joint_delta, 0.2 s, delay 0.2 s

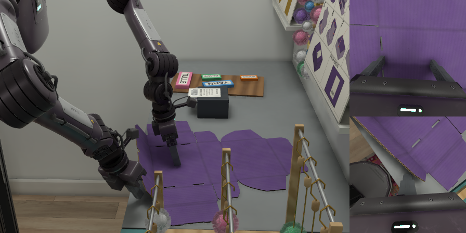R joints 44 61 -106 110 -7 -32 52, 351 -176 28, 37 25 -89, 78 -60 15, 0. L joints 65 16 -111 76 -50 -28 148, 465 48 17, 22 0 -98, 1 -100 0, 110. Torso joints 850. Base. Camera 386 -1223 767, 6 89 -44, 100 -7 -2

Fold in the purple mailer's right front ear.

R553498544490389531655501 L495498495492508505491501 T499 B500500500
